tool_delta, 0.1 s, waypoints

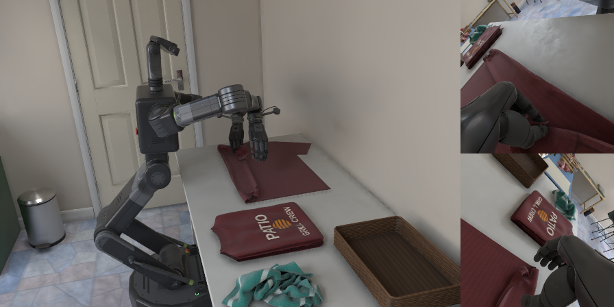R 84 704 1685, -9 100 -2, 19 0 -98, 56, tips 15 11 125, 21 82 125, 4 82 126, -13 82 122, -28 85 109. L -34 837 2087, -1 100 0, 18 0 98, 0, tips 15 -36 125, 17 -51 125, 6 -45 63, -10 -42 56, -22 -42 51. Base. Camera 1667, -2 38 93, 100 7 0

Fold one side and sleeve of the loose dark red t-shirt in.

R501500500500500500501t500499499i500500500m500501500r500500501l500499500 L495502473503508494500t504466483i506531482m500500501r500499500l500500500 B500500500
